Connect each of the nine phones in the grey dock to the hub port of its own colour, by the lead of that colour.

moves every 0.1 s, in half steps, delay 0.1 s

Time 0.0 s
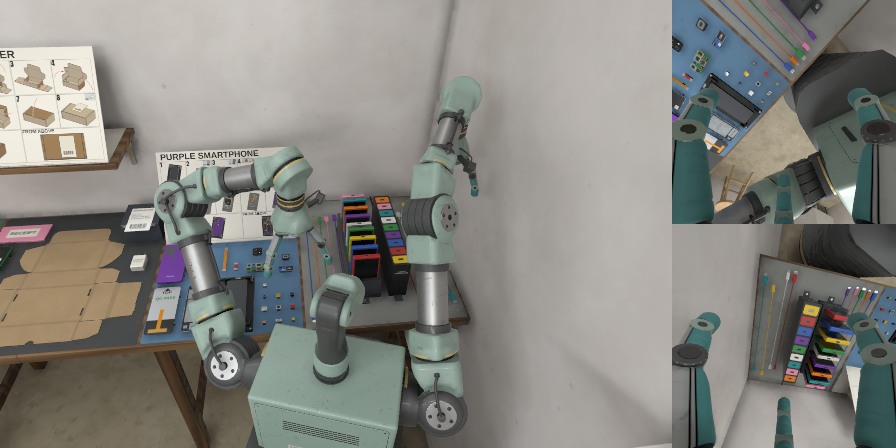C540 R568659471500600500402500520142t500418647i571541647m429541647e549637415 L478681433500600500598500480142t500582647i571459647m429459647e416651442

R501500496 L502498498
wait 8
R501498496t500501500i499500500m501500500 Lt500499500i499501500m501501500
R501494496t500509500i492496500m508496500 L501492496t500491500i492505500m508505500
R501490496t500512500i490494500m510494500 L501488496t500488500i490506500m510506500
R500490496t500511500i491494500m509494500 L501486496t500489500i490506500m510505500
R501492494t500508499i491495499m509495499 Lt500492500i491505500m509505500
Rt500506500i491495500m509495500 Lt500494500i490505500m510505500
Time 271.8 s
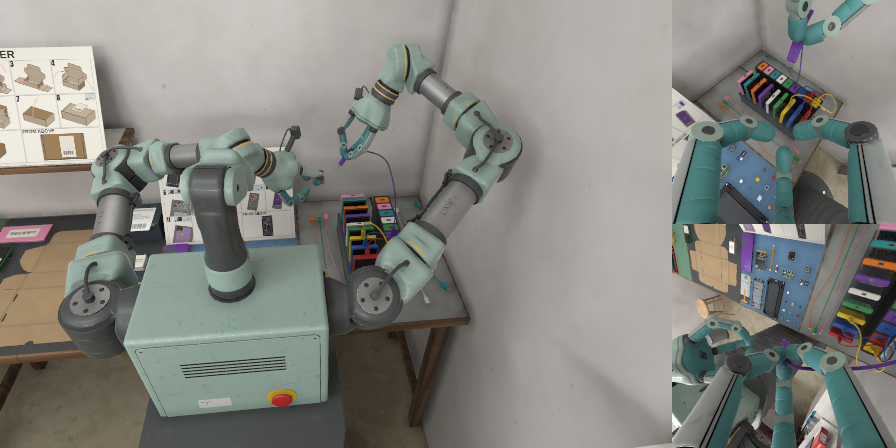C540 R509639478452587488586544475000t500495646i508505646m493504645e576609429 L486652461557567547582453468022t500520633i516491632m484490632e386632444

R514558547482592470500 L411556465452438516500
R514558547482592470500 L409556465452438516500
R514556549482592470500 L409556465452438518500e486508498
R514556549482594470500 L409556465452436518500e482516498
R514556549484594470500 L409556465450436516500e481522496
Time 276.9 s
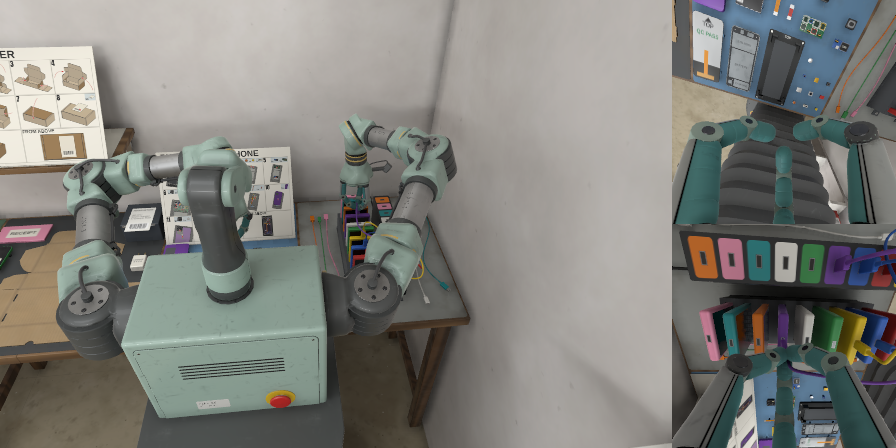C540 R519700505506600496464499407000t500496645i508505645m493505645e554627450 L440682444500600500558500582022t500520633i516491632m484490632e373639440

hold
hold
hold
R508524499
R508514499
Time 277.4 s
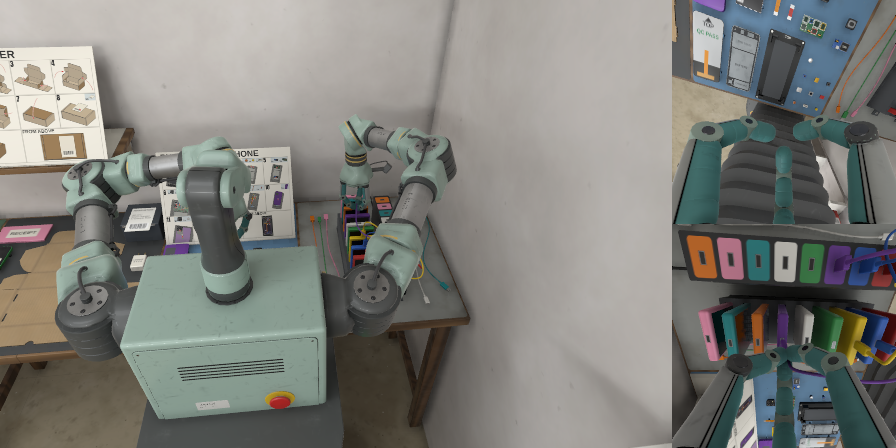C540 R519701505506600496465499407000t500496645i508506645m493505645e554627450 L440682444500600500558500582022t500520633i516491632m484490632e373639440

R506508499
hold
R506508499
R506514499
R506520499
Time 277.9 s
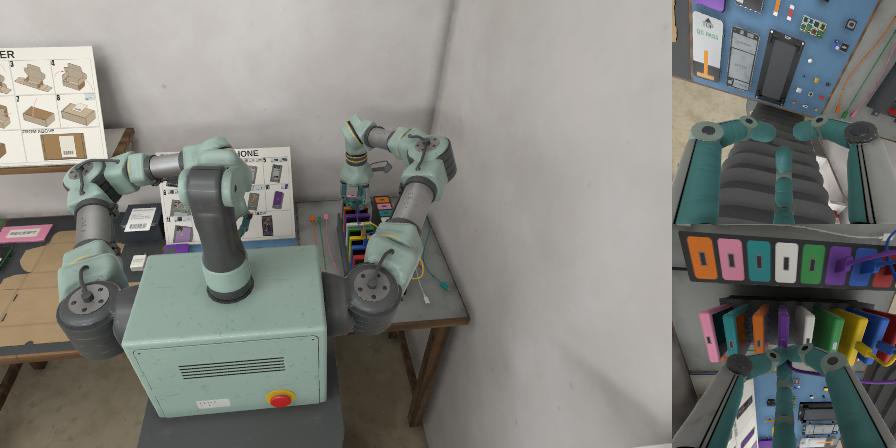C540 R519701505506600496464498407000t500496645i508506645m493505645e554627450 L440682444500600500558500582022t500520633i516491632m484490632e373639440

R506524499
hold
R506522497
R506520497
hold
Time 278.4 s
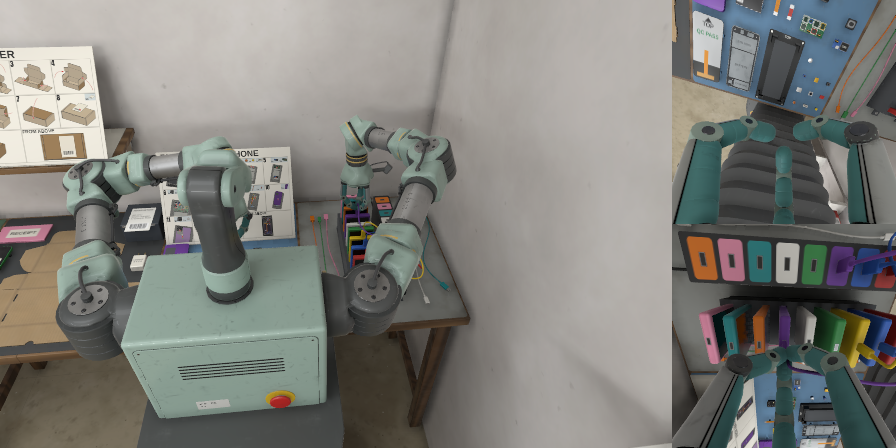C540 R519701506506600496464499407000t500496645i508505645m493505644e554627451 L440682444500600501558500582022t500520633i516491632m484490632e373639440

hold
hold
hold
R504514498 L514510500496500499500
R501510496t500507497m508495496 L531524502494502497500
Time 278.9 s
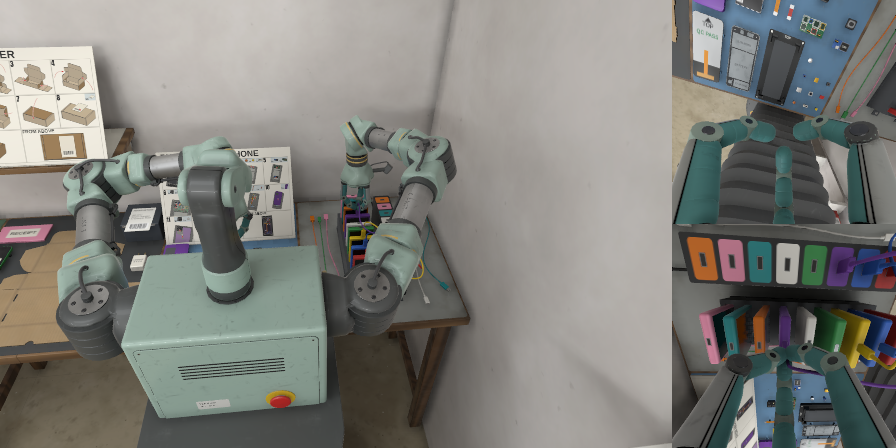C540 R519701506506600496464499407000t500496645i508505645m493505644e554627450 L440682444500600500558500582022t500520633i516491632m484490632e373639440

R501504496t500502498i494496497m504497498 L563550504487502496500
R500500496t500493500i501500500m497501501 L592572507483502494500
R500498496t500488501i506503501m493504502 L614592508479504491500
Rt500488501i507504501m491505502 L626602508476504489500
R500496496i508505502m492505502 L624602507478504489500e608598513
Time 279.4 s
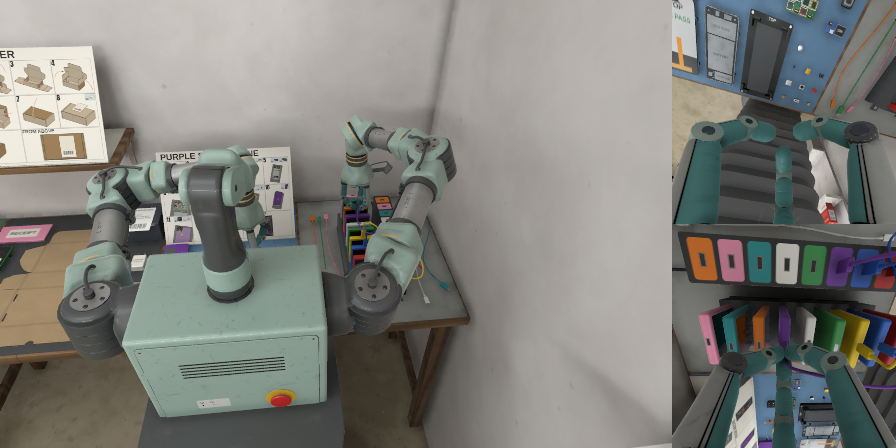C540 R519702506507600496464498407005t500490646i509505645m491505645e554627450 L452692445503600492559505581022t500520633i516491632m484490632e382647444

R498492496t500497500i504503501m496502501 L615596504481502490500
R498480496i501501500m499500500 L589574501485502492500
R497468494t500496500i504502500m497502500 L560550498489502493500
R498448496t500487500i511506500m490506500 L532526498
R498432496t500479500i518510500m483510500
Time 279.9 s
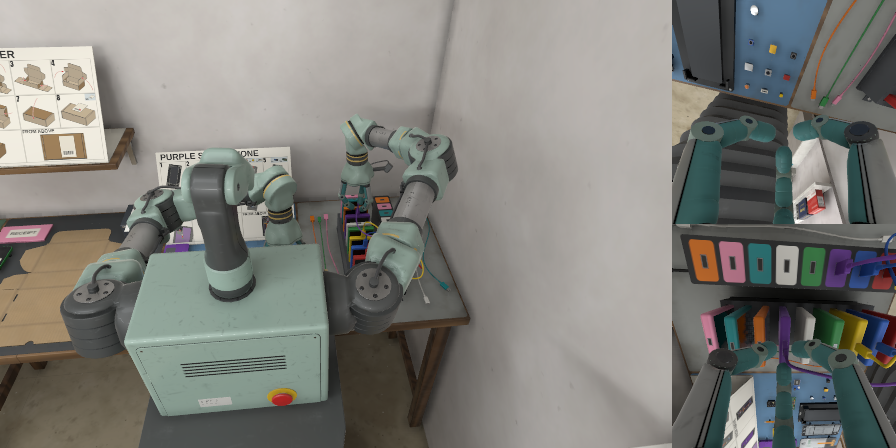C540 R519700506507600496464499407021t500482646i516509647m484509646e554626450 L473709446508597479561512578022t500520633i516491632m484490632e400663445

R498418496t500476500i521512500m479512500
R500412496
R503408494
R511406489
R518408484
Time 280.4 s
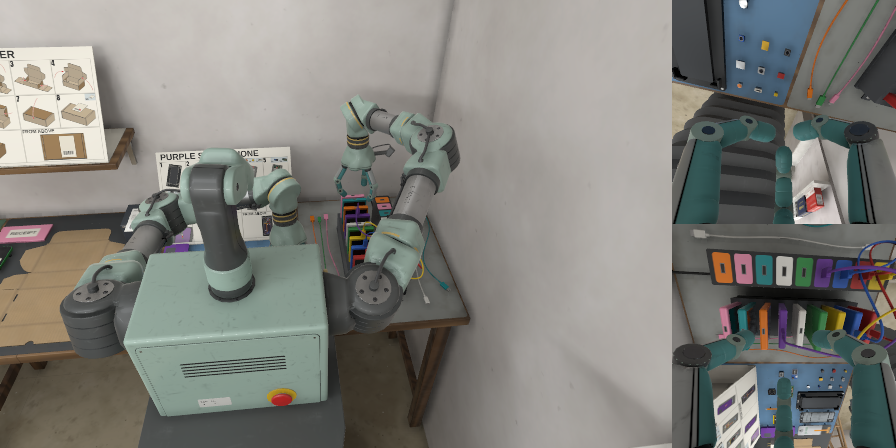C540 R519686505507600496464499407073t500455646i538522647m462522647e554618448 L475711446509597478561512578022t500520633i516491632m484490632e402664445

R526408479
R531410476
R531410476t500504500i496498500m504498500
R519418473496504502500t500512500i490494500m510494500
R498426472493512505500t500512500i490494500m510494500
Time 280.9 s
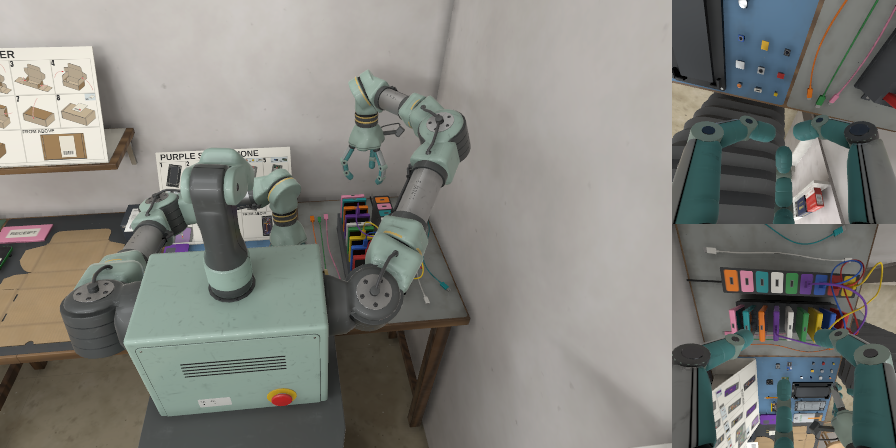C540 R524669502507600496464499407075t500455646i539522647m461523646e556608443 L475711446509597478561512578022t500520633i516491632m484490632e402664445

R460446469486526514500t500512500i490494500m510494500
R423464465476540521500t500503499i495498499m504497499
R392482461469550528500t500502500i497499500m502499500
R374492459466556531500t500502500i498499500m502499500
R372498460466558533500t500506499i494496498m506497498
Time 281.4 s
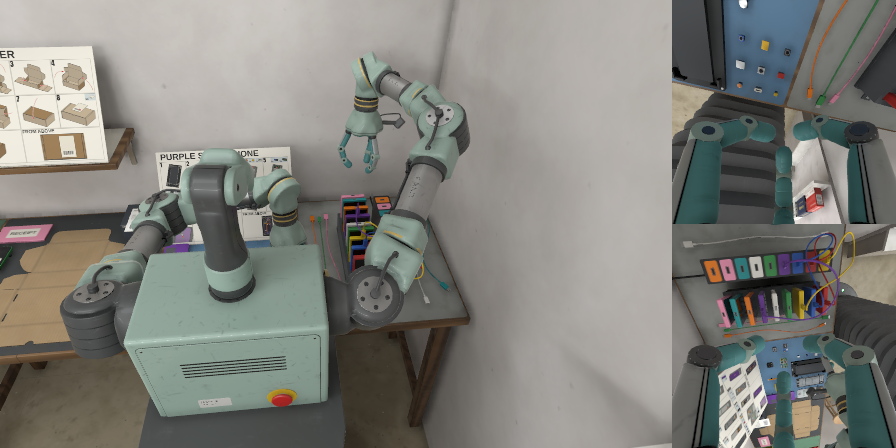C540 R517659497495599486449486415049t500468646i528516646m472516646e554605443 L475711446509597478561512578022t500520633i516491632m484490632e402664445

R380498463468554530500t500501500i499499500m501500500
R407498469475542523500t500503499i495497499m505497499
R437496478484528516500t500499501i502501501m498501501
R466498486491516509500t500499501
R483498492
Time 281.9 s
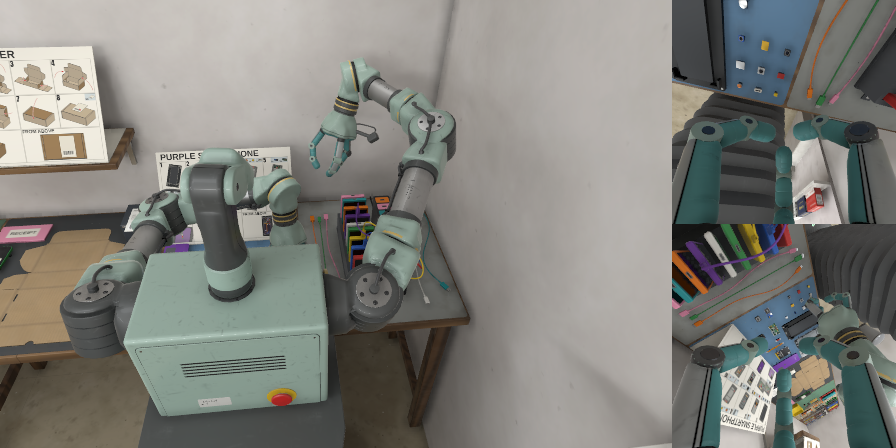C540 R496658490472592472430461440039t500472646i523513646m476514646e551611447 L475711446509597478561512578022t500520633i516491632m484490632e402664445

hold
hold
hold
B500500499
B500501490
B499503473
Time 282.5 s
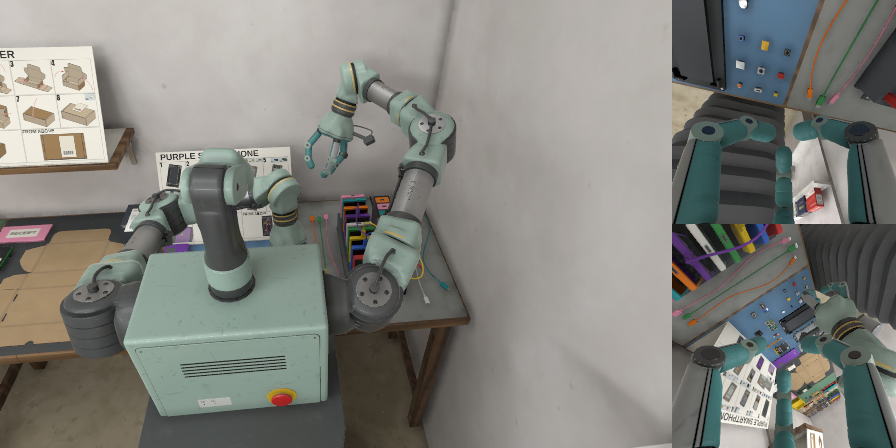C540 R494659490469591472429458443044t500470647i526515646m474515646e551612447 L475711446509597478561512578022t500520633i516491632m484490632e402664445

B499504455
B499505442
B499506436
B498506437
B498505446
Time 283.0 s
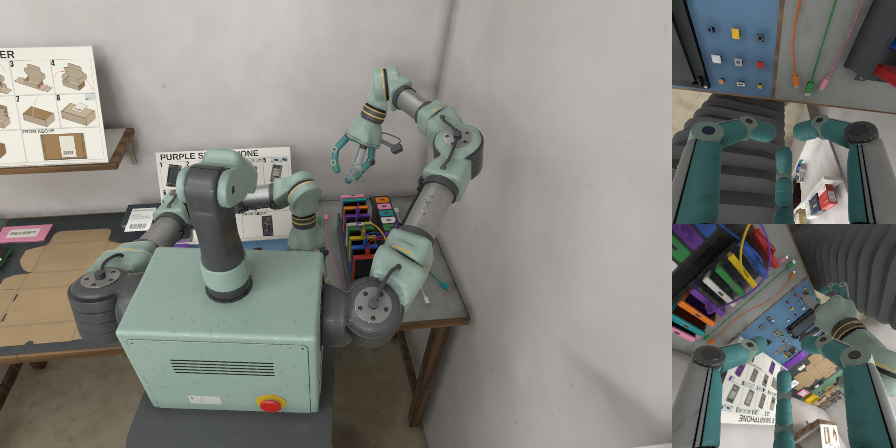C540 R513659483465591477421458455044t500470647i526515646m474515646e563612432 L488711443506597476573512567022t500520633i516491632m484490632e415664453

B499503462
B500502481
hold
hold
hold
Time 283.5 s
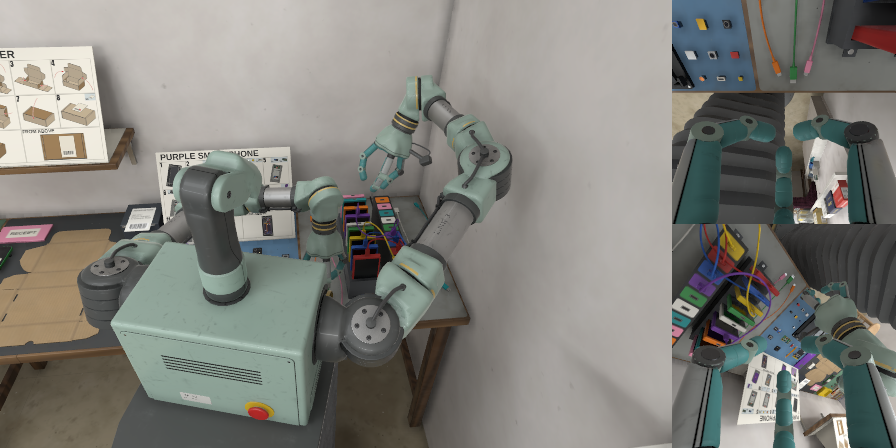C540 R526658475462591482417458464044t500470647i526515646m474515646e570612419 L497711439503597476580512558022t500520633i516491632m484490632e426664457

hold
hold
L501514494
L507534489
L516574480
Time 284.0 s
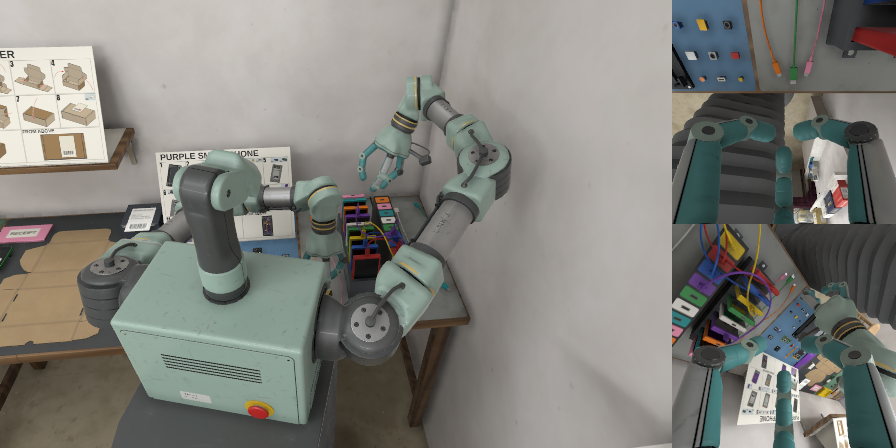C540 R526658475462591481417458464044t500470647i526515646m474515646e570612419 L497711439503597476580512559022t500520633i516491632m484490632e426664457

L525606473
L528620468
L526614468
L517582476
L510548485
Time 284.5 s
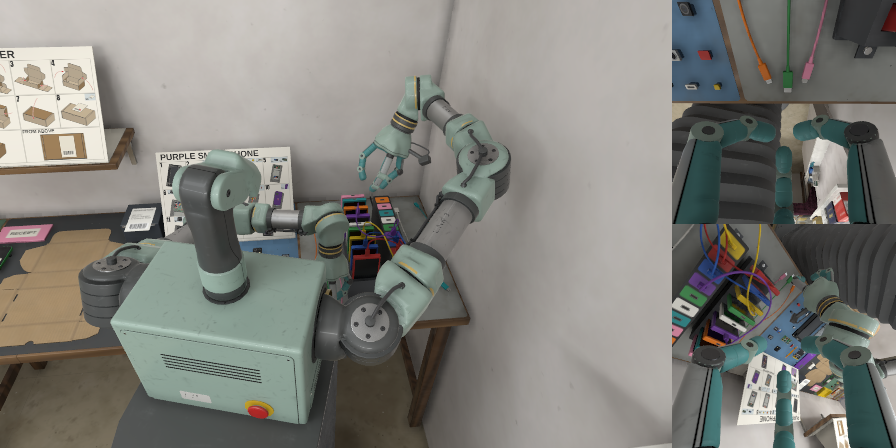C540 R526659476462591481417458464044t500470647i526515646m474515646e570612419 L501729434502597476580513559022t500520633i516491632m484490632e430676453

L503520494
hold
hold
L498498498
hold
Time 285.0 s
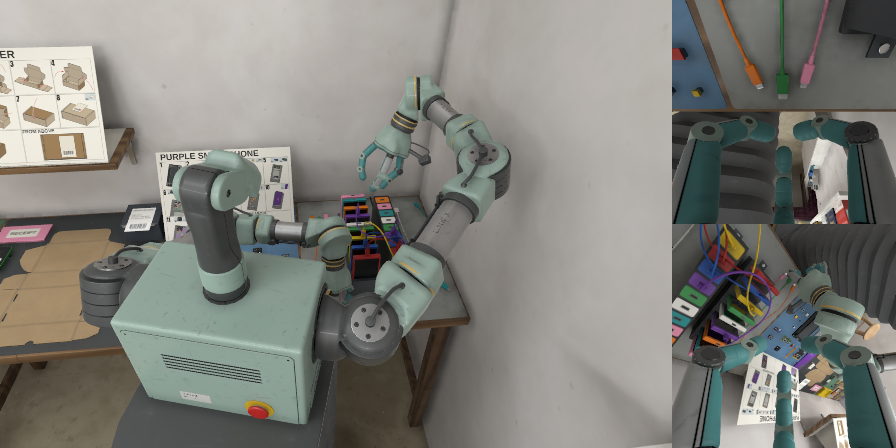C540 R526659476462591481417458464044t500470647i526515646m474515646e570612419 L502736433503597476580512559022t500520633i516491632m484490632e431680451

hold
L497518494
L497540492e498532484
L495564491500498500500
L495572491
L495562493
L497542494
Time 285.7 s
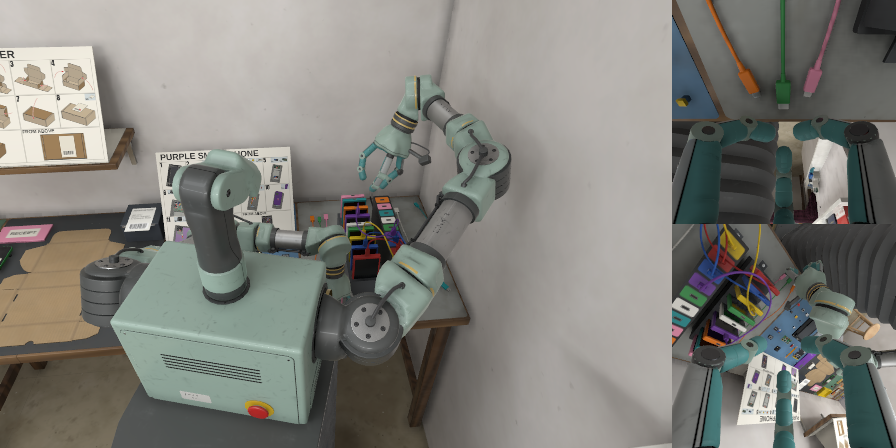C540 R526659476462591481417458464044t500470647i526515646m474515646e570612419 L502743432503597476580512559022t500520633i516491632m484490632e430685448

L498522498
L498508502
L496502513
L495498523
L494498531
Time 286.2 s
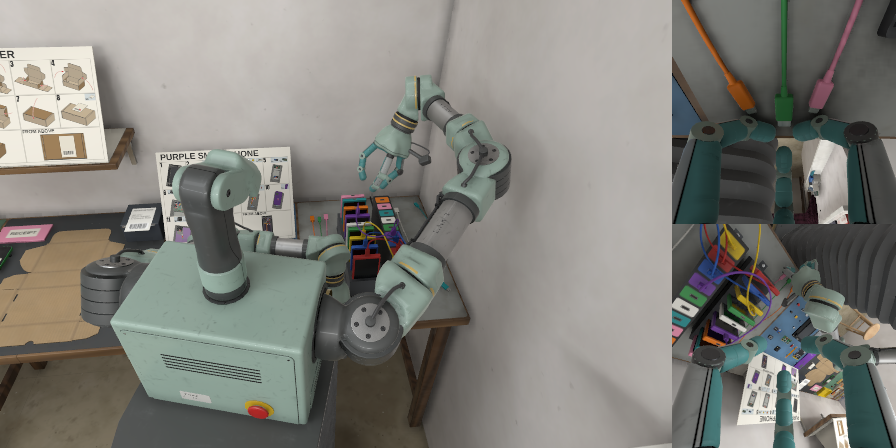C540 R526659476462591481417458464044t500470647i526515646m474515646e570612419 L502749432503597476580512559021t500519633i516491632m484490632e430688447

R496498499 L494498531
L495502521
hold
L498504500i501500501
hold
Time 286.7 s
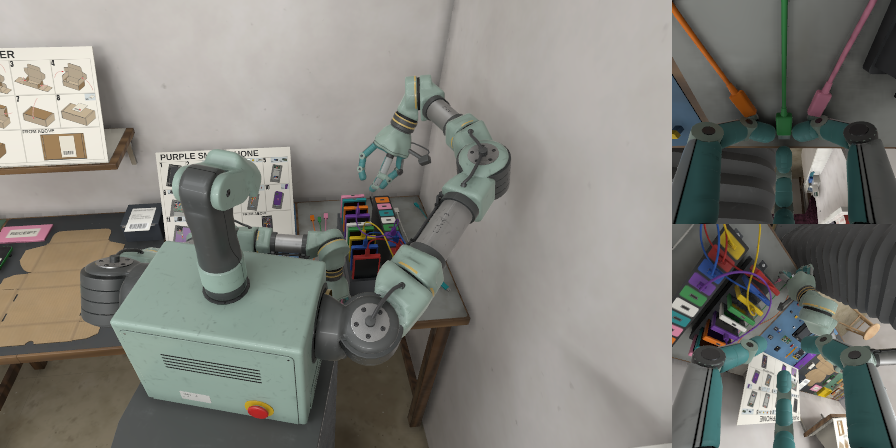C540 R526659476462591481417458464044t500470647i526515646m474515646e570612419 L502749437503597476580512559021t500518632i515490632m484490632e430687448

Li502501501
hold
Li503501501
Lt500502501
hold
L496500499i503502501
L496498499t500500501i502502501m501501500
Lt500496501i497503501m504502500
L498498500
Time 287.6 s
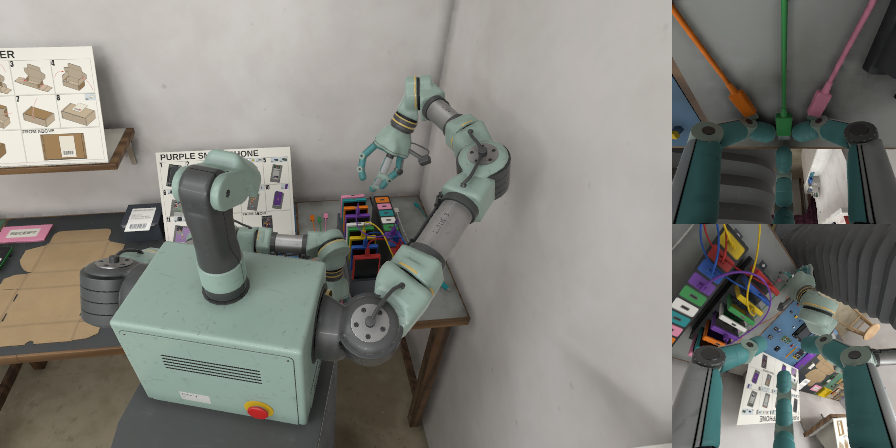C540 R526659476462591481417458464044t500470647i526515646m474515646e570612420 L502749437503597476580512559021t500518632i516491632m484490632e430687448

L498498498t500496500i496503500m504502500
Lt500501500i500501500m504502501
Lt500499499i498502498m501501499
Lt500497497i495504496m503502497
Lt500496498
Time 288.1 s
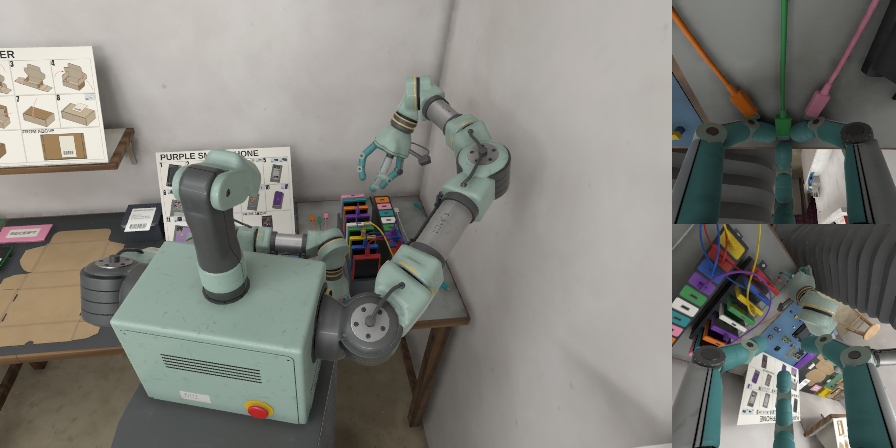C540 R526659476462591481417458464044t500470647i526515646m474515646e570612419 L502749437503597476580512559014t500516633i514491633m489493633e430686448

Lt500496498
Li496505497
hold
hold
L498494498t500495497i495506496m501501499
L498488498t500493496i492508494m504503497
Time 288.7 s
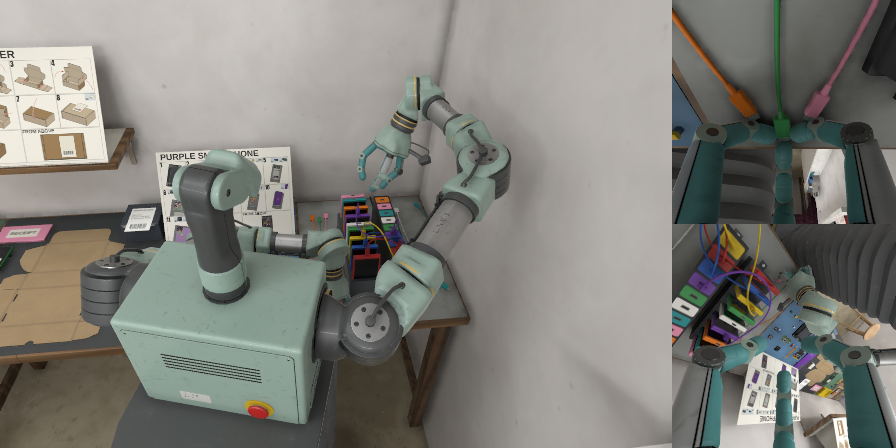C540 R526659476462591481417458464044t500470647i526515646m474515646e570612419 L502749437503597476580512559012t500516633i513490633m491495630e430687448

L498472500
L496454502t500495497i495507496m501500500
L497426506t500497499i499507498m497498503
L497398510t500497498
L496370517502504500500e502422534
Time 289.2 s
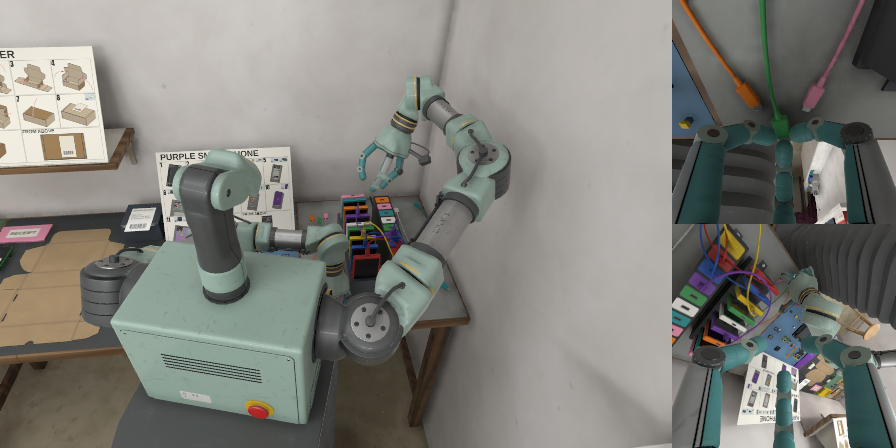C540 R526659476462591481417458464044t500470647i526515646m474515646e570612419 L501744437503597476580512559010t500515633i511490633m493496629e429683449

L495350523502506500500e504408536
L495336525502508500500
L495328527502508500500
L495324527502508500500
L493324527502508502500
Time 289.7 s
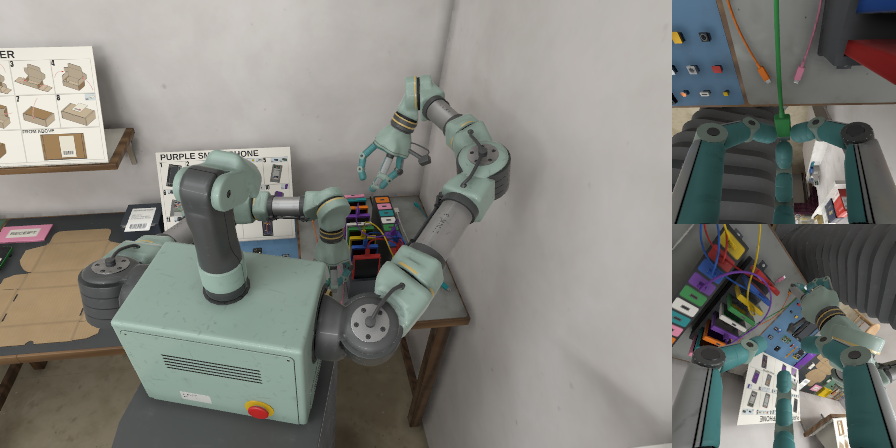C540 R526659476462591481417458464044t500470647i526515646m474515646e570612419 L501717442503597477582511557012t500516633i513491633m491495631e430666456

L493324527502508502500e509368511
L493324527504508501500e512366502
L491324527508510499500
L489324526512514499500
L483324524518518498500
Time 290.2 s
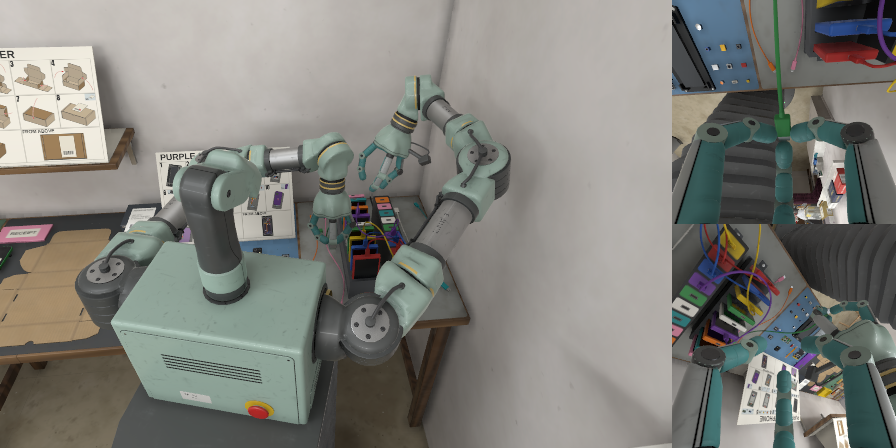C540 R526659476462591481417458464044t500470647i526515646m474515646e570612419 L500683448501598480584510553012t500516633i513491633m491495631e431640459

L481324523524522499500
L477324523528524498500
R496498497 L476324521532528496500e488352449
R486502498500502502500 L474326521539532491500e477366446
R472508500498504502500 L472326520545538486500e465378446
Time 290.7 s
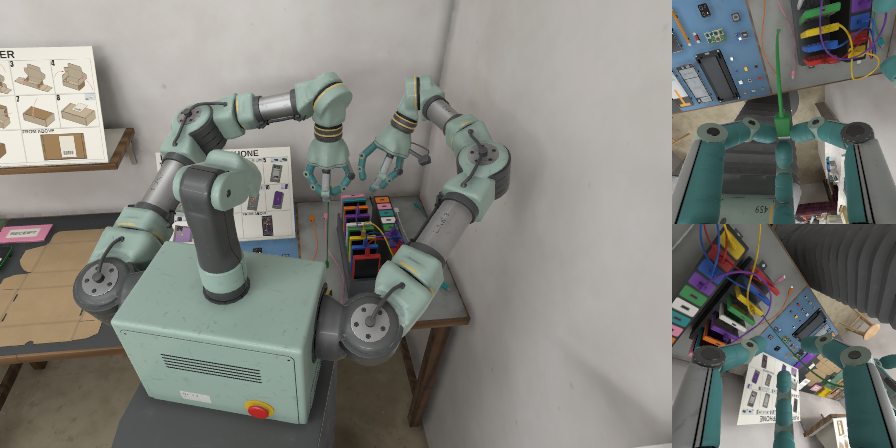C540 R526659476462591481417458464044t500470647i526515646m474515646e570612419 L497650454500600494591502541012t500516633i513491633m491495631e429610452

R450518504497508506500 L470328520552544483500e451390446
R430524507495510509500 L468330518554548481500t500496497i497507496m501500499
R418528508495512509500 L470334518556550479500i497506497
R418528508495514509500 L470342518554548479500t500496498m500500499
R432524507497512508500 L475370513544540482500
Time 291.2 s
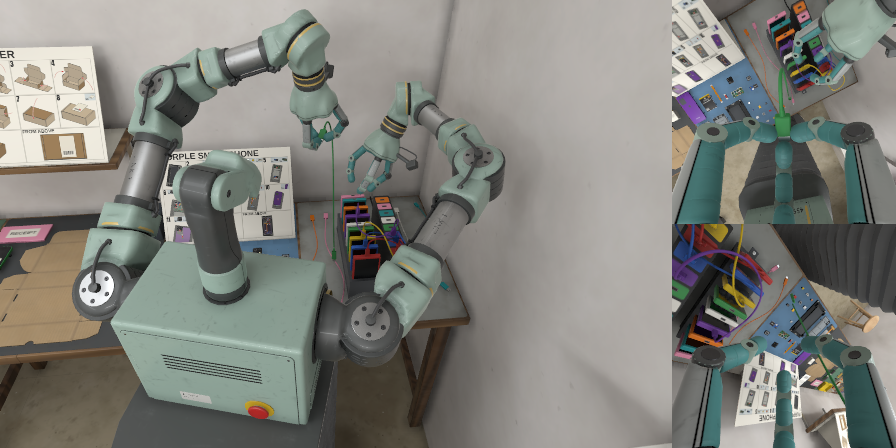C540 R517662477458589481417454469044t500470647i526515646m474515646e568615422 L493617459514596525598483511012t500516633i513491633m491495630e420588442

R450518504497510506500 L481404508533528488500
R470508502 L488444503519516492500
L494472501512508497500
hold
hold
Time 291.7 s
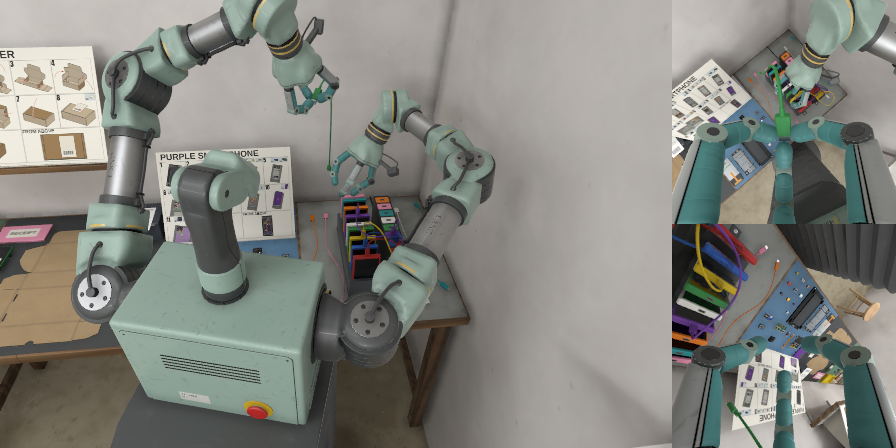C540 R508666478454587482417450475044t500470647i526515646m474515646e566619425 L490599461528587541596475488012t500516633i513491633m491495630e412581437

R498498496 L498496498
hold
hold
hold
hold
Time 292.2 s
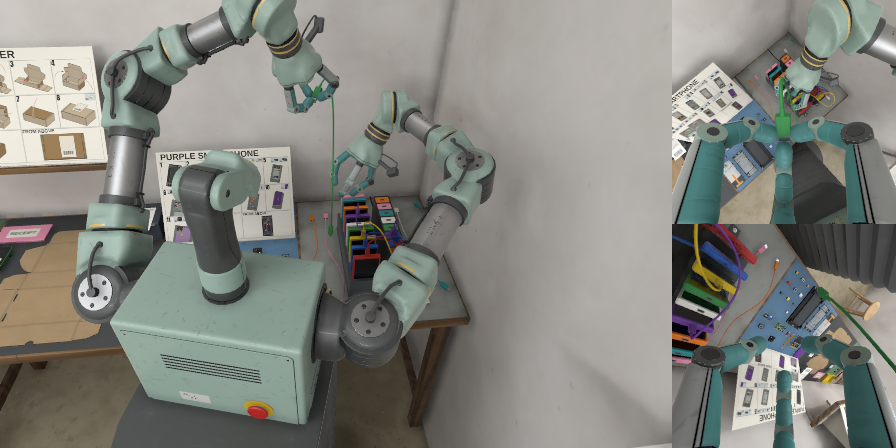C540 R508666478454587482417450475044t500470647i526515646m474515646e566619425 L490598462528587542596475487012t500516633i513491633m491495630e412581437

hold
hold
L498498496
hold
hold
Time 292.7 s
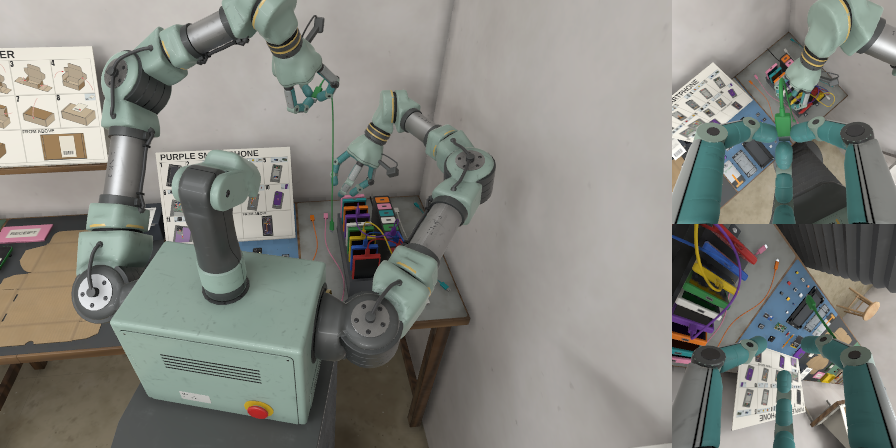C540 R508666478454587482417450475044t500470647i526515646m474515646e566619425 L490598462528587542596475487012t500516633i513491633m491495630e412581437

hold
hold
hold
hold
hold
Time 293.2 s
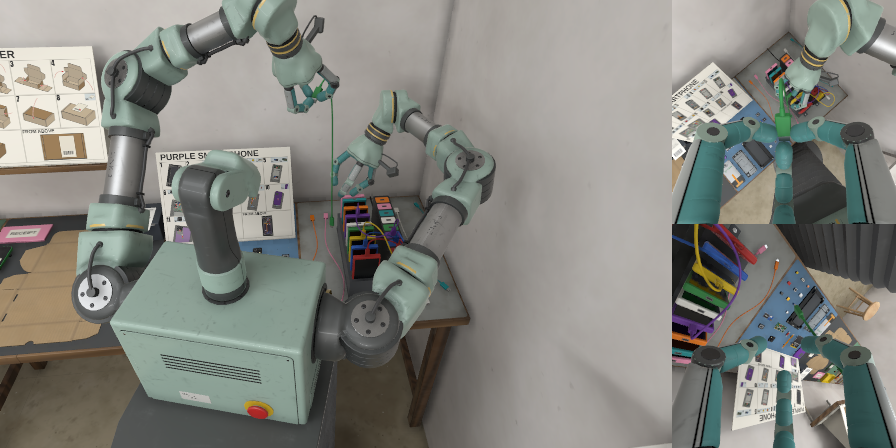C540 R508666478454587482417450475044t500470647i526515646m474515646e566619425 L490598462528587542596475487012t500516633i513491633m491495630e412581437

hold
hold
hold
hold
hold
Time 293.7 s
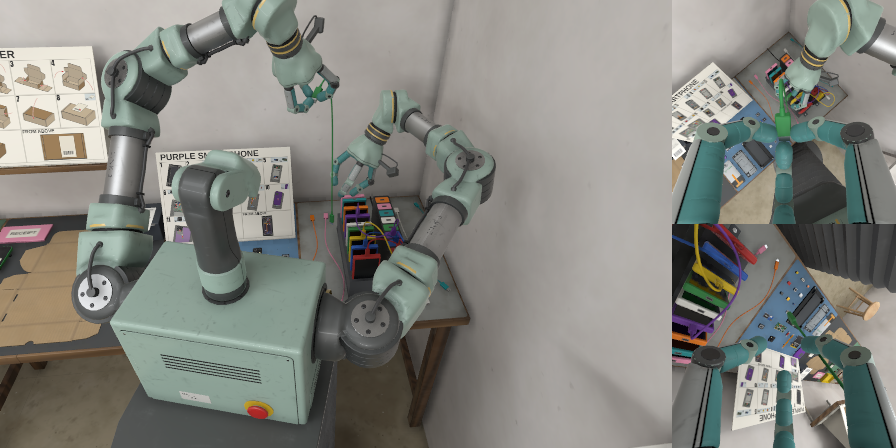C540 R508666478454587482417450475044t500470647i526515646m474515646e566619425 L490598462528587542596475487012t500516633i513491633m491495630e412581437

hold
hold
hold
hold
hold
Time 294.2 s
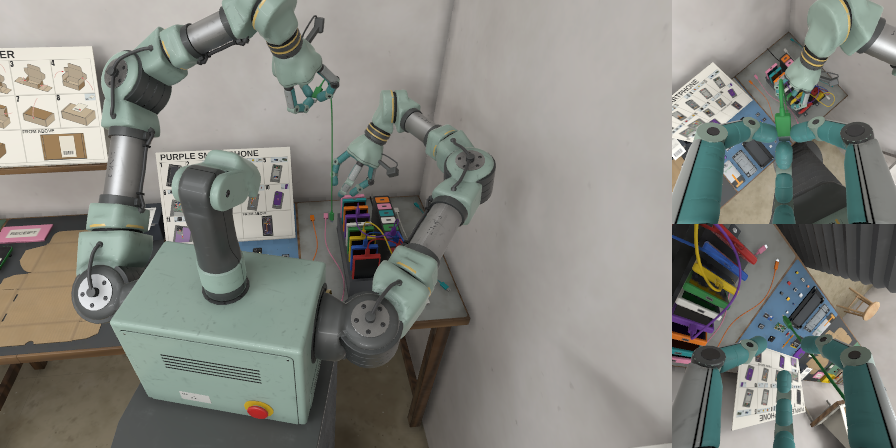C540 R508666478454587482417450475044t500470647i526515646m474515646e566619425 L490598462528587542596475487012t500516633i513491633m491495630e412581437

hold
hold
hold
hold
hold
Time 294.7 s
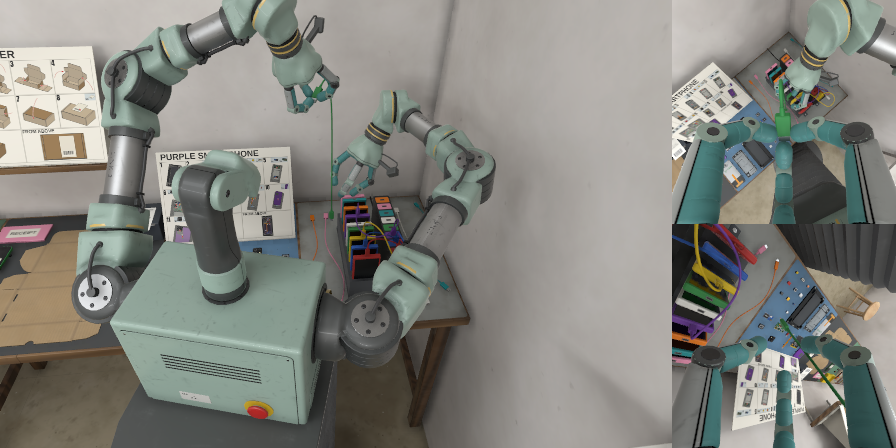C540 R508666478454587482417450475044t500470647i526515646m474515646e566619425 L490598462528587542596475487012t500516633i513491633m491495630e412581437

hold
hold
hold
hold
hold
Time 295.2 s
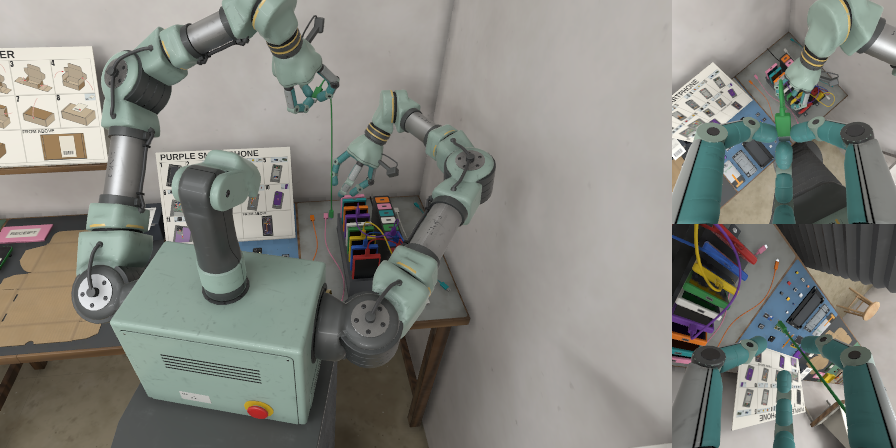C540 R508666478454587482417450475044t500470647i526515646m474515646e566619425 L490598462528587542596475487012t500516633i513491633m491495630e412581437

hold
hold
hold
hold
hold
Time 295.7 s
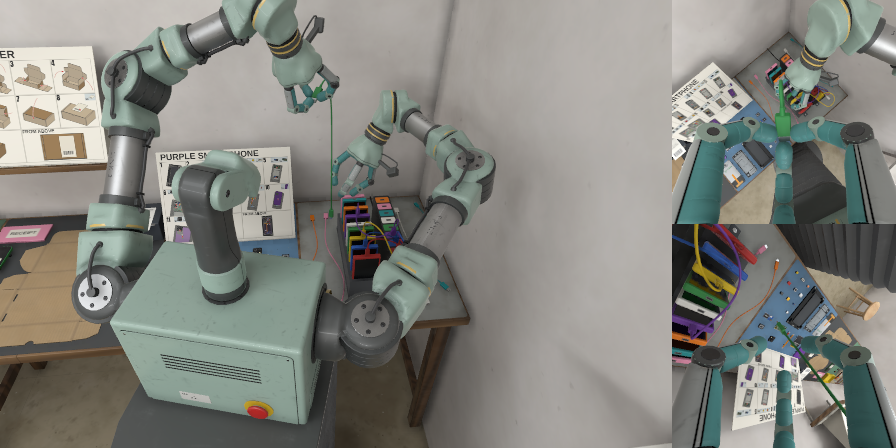C540 R508666478454587482417450475044t500470647i526515646m474515646e566619425 L490598462528587542596475487012t500516633i513491633m491495630e412581437

hold
hold
hold
hold
R496498499500492500500t500502500i499499500m501500500
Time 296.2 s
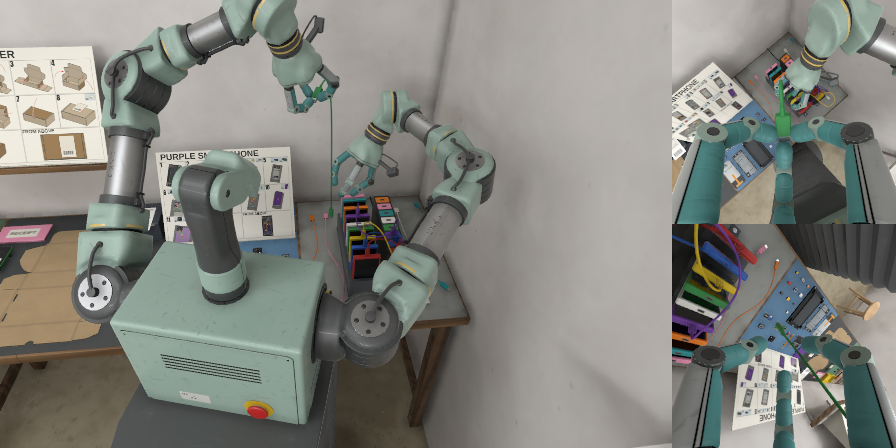C540 R508666478454587482417450475044t500470647i526515646m474515646e566619425 L490598462528587542596475487012t500516633i513491633m491495630e412581437

R492500501500482500500t500503499i498499499m502499499
R486504504500462500500t500506498i493496498m507496498
R479508507500446500500t500501500i499500500m500499500
R475510507500432500500t500504499i495497499m504497499
R471510508500426500500t500498501i502501501m499501501
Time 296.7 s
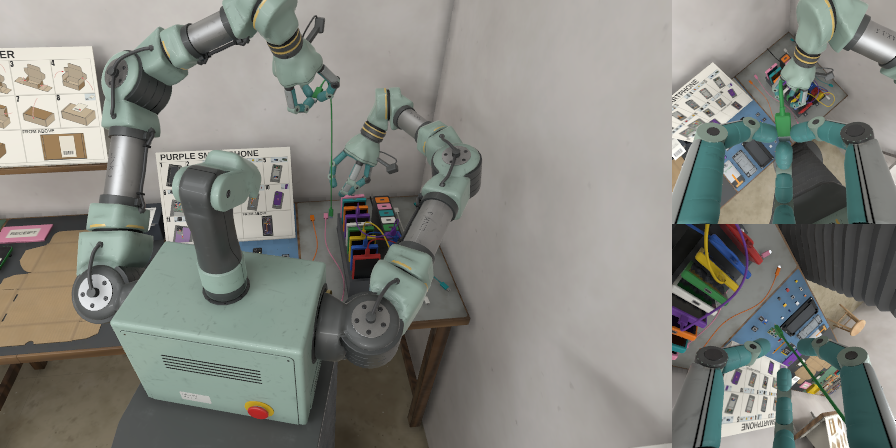C540 R506667479458587473423450459036t500474646i522513645m477513645e560619429 L490598462528587542596475487012t500516633i513491633m491495630e412581437

R471508508502426500500t500502499i497498499m503498499
R472506505502432500500t500498501i502501501m499501501
R480504502502448502500
R488502500500466500500
hold
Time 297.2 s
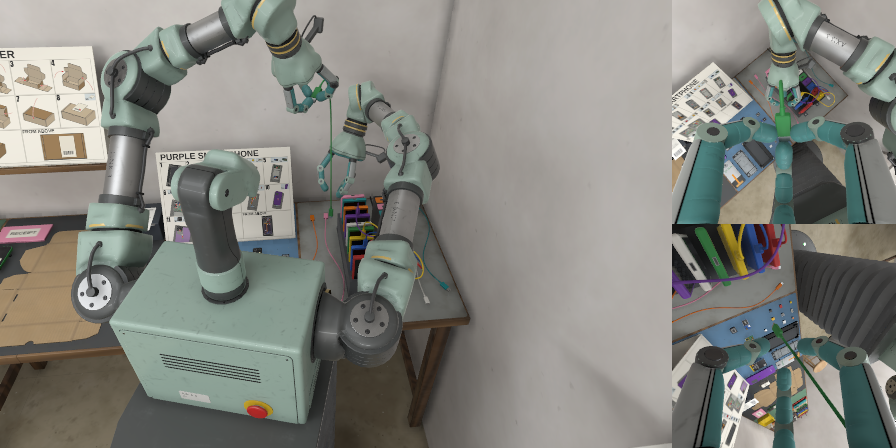C540 R502669481473587458448450431037t500473646i522513646m478513646e540618437 L490598462528587542596475487012t500516633i513491633m491495630e412581437

R497500494500492500500
hold
hold
hold
hold
hold
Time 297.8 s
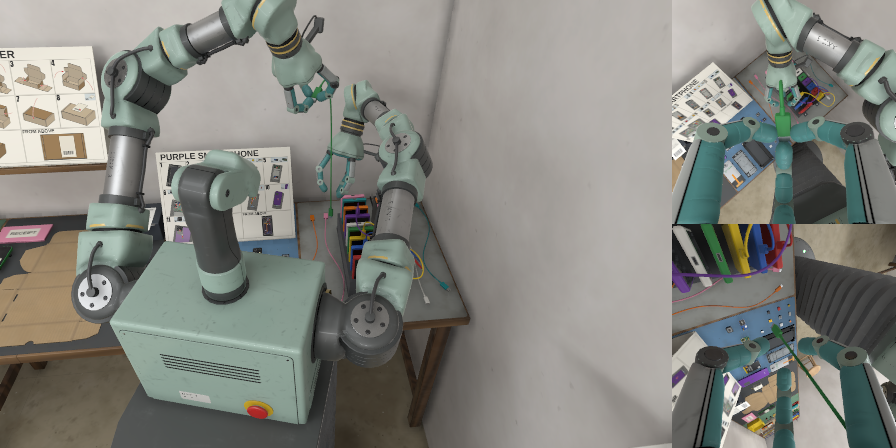C540 R502669481475587457452450428037t500473647i523513646m477513646e537618438 L490598462528587542596475487012t500516633i513491633m491495630e412581437

hold
R501500492
hold
hold
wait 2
R495510491t500505500i496498500m503498500
